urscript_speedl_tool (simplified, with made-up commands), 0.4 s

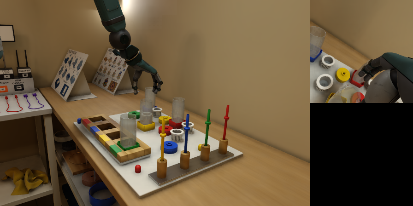R -32 240 941, -4 99 10, 91 0 41, 66, tips 15 6 124, 21 87 125, 4 87 125. Base. Camera 418, 1 30 96, 100 -2 0

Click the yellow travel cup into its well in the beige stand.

speedl(in_tool([-0.010, 0.004, 0.077, 0.00, -0.03, -0.02]), a=5)
rq_move(79)
set_thumb([0.000, 0.000, 0.000])
set_index([0.000, 0.000, 0.000])
set_middle([0.000, 0.000, 0.000])
set_base([0.000, 0.000, 0.000])
